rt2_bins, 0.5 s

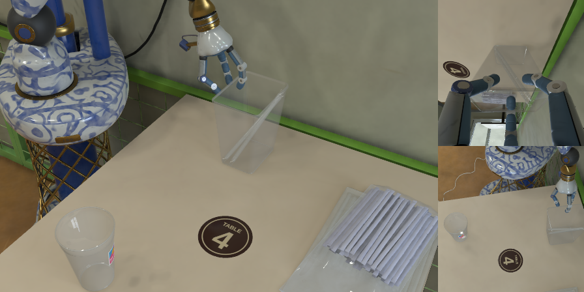R 245 442 197, 27 26 -93, -28 94 18, 46, tips 0 -31 146, 27 15 147, -27 16 147. Camera 1268 152 863, -75 20 -63, 25 97 0

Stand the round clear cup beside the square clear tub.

0 153 81 178 137 120 130 170 128 127 128 129 128 128 128 128 128
